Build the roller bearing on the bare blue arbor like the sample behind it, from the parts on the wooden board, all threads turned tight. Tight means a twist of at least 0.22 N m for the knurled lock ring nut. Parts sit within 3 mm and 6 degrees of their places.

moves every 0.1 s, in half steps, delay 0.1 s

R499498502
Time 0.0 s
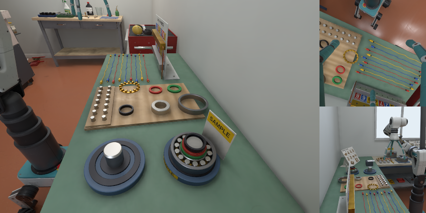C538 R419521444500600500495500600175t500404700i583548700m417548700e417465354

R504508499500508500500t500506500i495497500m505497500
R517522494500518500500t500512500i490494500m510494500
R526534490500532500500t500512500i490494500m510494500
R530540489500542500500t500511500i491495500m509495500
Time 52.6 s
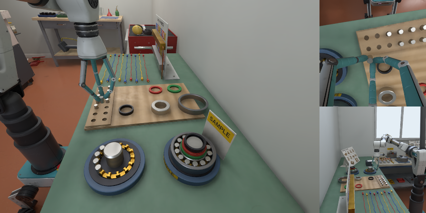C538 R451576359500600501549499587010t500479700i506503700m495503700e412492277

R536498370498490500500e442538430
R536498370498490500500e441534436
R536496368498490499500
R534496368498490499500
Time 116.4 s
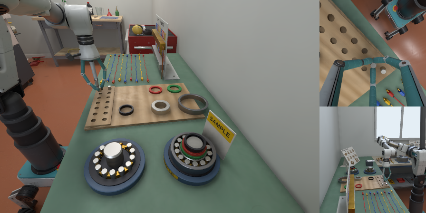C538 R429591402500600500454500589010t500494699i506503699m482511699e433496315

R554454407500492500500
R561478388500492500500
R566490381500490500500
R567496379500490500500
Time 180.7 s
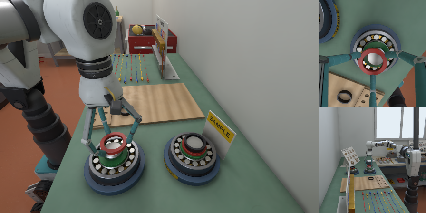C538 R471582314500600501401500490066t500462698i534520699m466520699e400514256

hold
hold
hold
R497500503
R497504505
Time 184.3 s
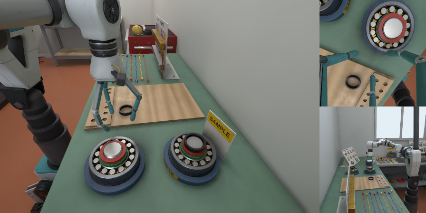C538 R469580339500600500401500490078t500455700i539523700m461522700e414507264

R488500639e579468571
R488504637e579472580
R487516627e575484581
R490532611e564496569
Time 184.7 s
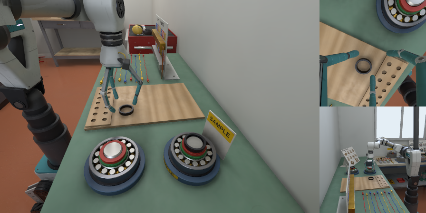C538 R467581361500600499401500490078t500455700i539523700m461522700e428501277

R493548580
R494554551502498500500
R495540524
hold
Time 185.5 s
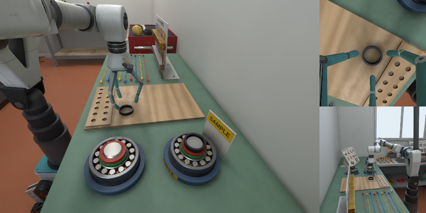C538 R466590374500600500401500489078t500455700i539523700m461522700e439503288

R500510502
R500522502
R502532501
R502536500
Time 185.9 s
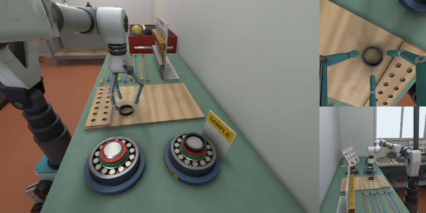C538 R467592374500600500401500489078t500455700i539523700m461522700e439504288

R500534500
R499530502
R499526502
R499520502
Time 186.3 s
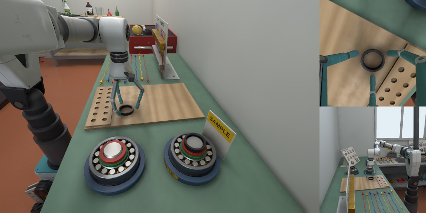C538 R467598374500600500401500489078t500455700i539523700m461522700e440508288

R498512500
hold
hold
R497500503
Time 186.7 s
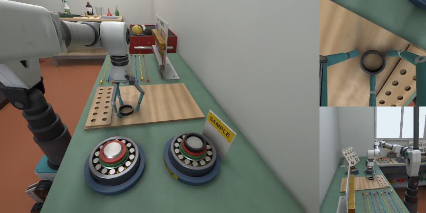C538 R467600374500600500401500489078t500455700i539523700m461522700e440509288

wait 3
Rt500503500i497499500m503499500
Rt500508500i493496500m508496500
Rt500501500i498499500m502499500
Rt500506499i492495499m508495499
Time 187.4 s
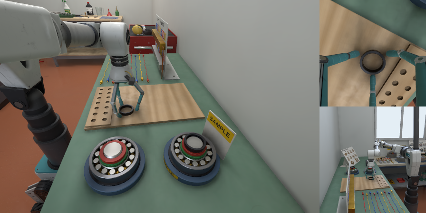C538 R467600374500600500401500489072t500458700i537521700m463521700e440509288

Rt500513498i484491497m515491497
Rt500520496i477486494m523487494
hold
hold
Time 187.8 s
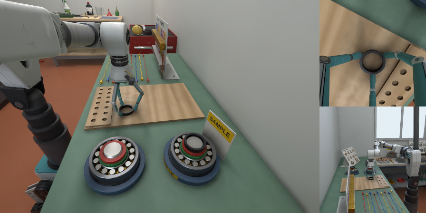C538 R467600374500600500401500489059t500464699i531517699m469518699e440509288

R499494502t500514497i480489495m520488495
R499480502e495488497
R498460500e490476494
R500432490500496500500
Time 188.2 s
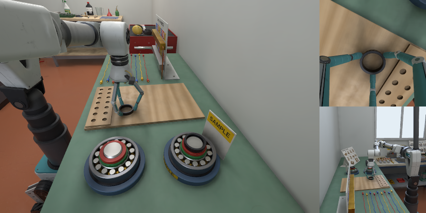C538 R467599374500600500401500489058t500465699i530517699m469518699e440509288

R500412473500490500500
R502410442500482500500
R504422413500478500500
R503446386500474500500e420504416
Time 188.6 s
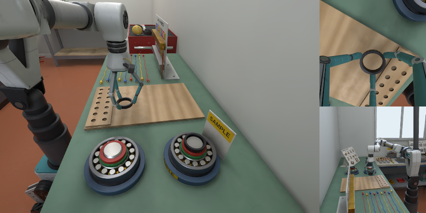C538 R467587369500600501401500483058t500465699i530518699m469518699e436503285

R504468371500474500500e410516411
R504484365498474500500e407524413
R506492363498474500500e407532420
R506496363498474500500i480490495e408540427
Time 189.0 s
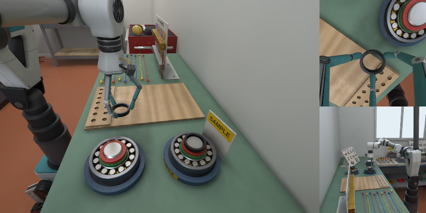C538 R468582348500600501405500469058t500465699i530518699m469518699e422505271

R506496365498474500500e411536437
R505498369498474500500
R504498380498476500500
R504498398498480500500
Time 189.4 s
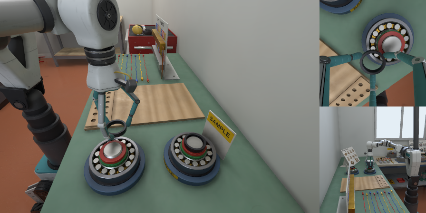C538 R470582325499600501411500455058t500465698i530518699m469518699e408510260

R502496421498484499500
R500496451m521489495
hold
hold
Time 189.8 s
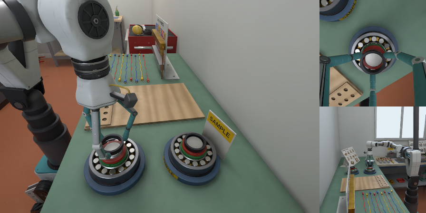C538 R470582312500600500415500448058t500465698i530518699m469518699e399515255

hold
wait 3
R499496504
hold
hold
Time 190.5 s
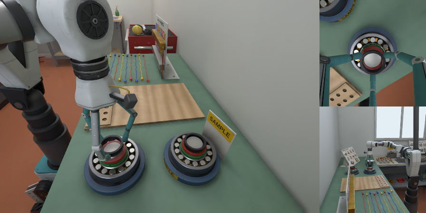C538 R471582312500600500415500447058t500465698i530518699m469518699e399515255

Ri479490494m521489494
R499496502
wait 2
R499502502
R499506502
R499508502
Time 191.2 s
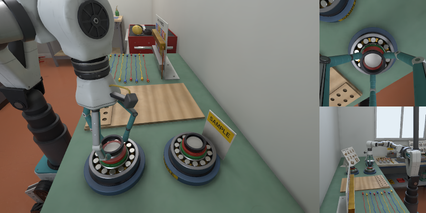C538 R471582312500600500415500447058t500465698i530518699m469518699e399515255

R497508503
R496506501
R496506501500506500500
R498504500500544500500
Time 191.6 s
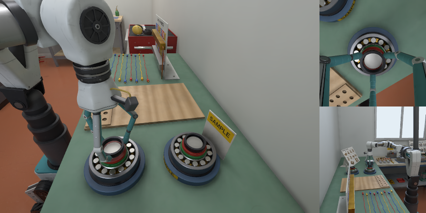C538 R471584312500600500415500447058t500465698i530518699m469518699e399515255

R499500502500588500500e498498500
R499498502500622500500
R497496503500636500500
R499496502500642500500e491496498
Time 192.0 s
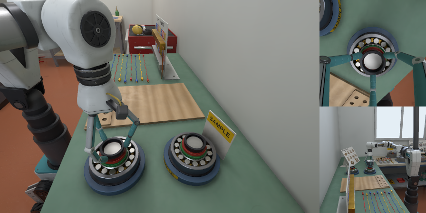C538 R471584312500600500402500482058t500465698i530518699m469519699e399515255

R499496502500644500500
R499496502500644500500
R499496504500642500500
R499496504500642500500t500512498i478491495
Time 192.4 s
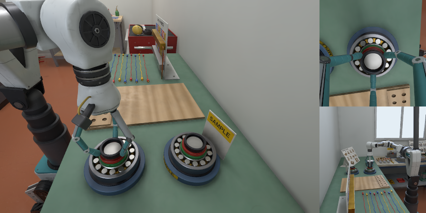C538 R471584312500600501418499558058t500465698i531518699m470519699e399515255

R499496504500642500500e496500499
R499496504500644500500
R499496504500644500500
R499496502500644500500e496496501
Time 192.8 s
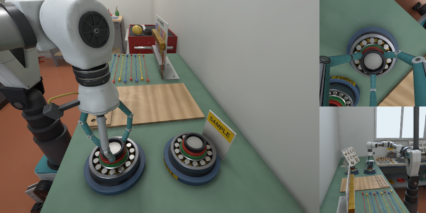C538 R471584312500600501484499599058t500465699i531518699m470519699e399515255

R499496502500642500500i477492494
R499496502500642500500
R499496502500642500500
R500496502498644500500
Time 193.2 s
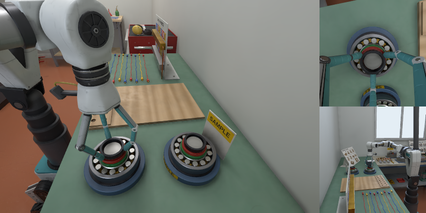C538 R470585312500600500560500580058t500465699i531518699m470518699e399514255

R500496502498644500500e500498500
R500496502498644500500
R500496502500644498500
R499496502500642498500e494494499
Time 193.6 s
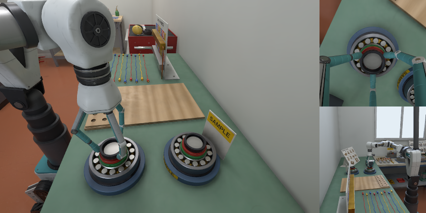C538 R471585312500600500599501513058t500465699i530518699m469518699e399514255

R499496502500642498500
R499496502500642500500
R499496502500644500500
R498496500500644500500
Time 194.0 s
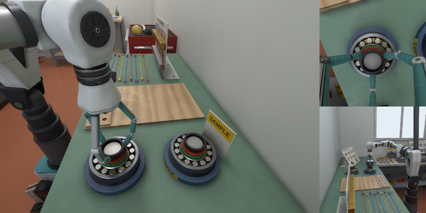C538 R471585312500600500578500438058t500465699i530518699m469518699e399513255

R498496500500644500500e496498499
R498496500500642500500
R499496502500636500500
R499496502500598500500
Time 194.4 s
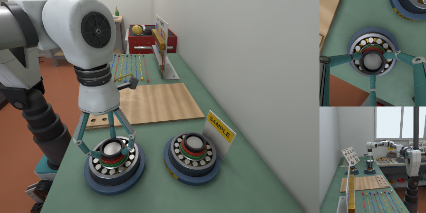C538 R471585312499600500509500400058t500465699i530518699m469518699e399513255

R499496502500556500500
hold
hold
hold
